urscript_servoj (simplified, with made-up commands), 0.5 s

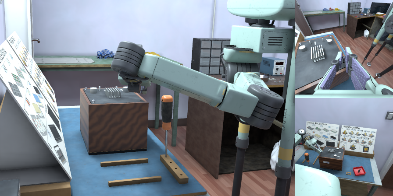R joints -74 86 71 91 28 105 76, 609 81 219, -35 -83 -45, -92 39 0, 8. Torso joints 612. Base. Camera 869 1120 441, -25 -94 -24, -97 25 4
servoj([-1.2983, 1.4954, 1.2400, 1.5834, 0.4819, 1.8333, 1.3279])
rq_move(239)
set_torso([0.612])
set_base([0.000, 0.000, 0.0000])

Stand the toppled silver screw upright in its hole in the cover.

servoj([-1.3018, 1.3470, 1.2923, 1.5445, 0.3552, 1.8258, 1.3346])
rq_move(255)
set_base([0.000, 0.000, -0.0001])
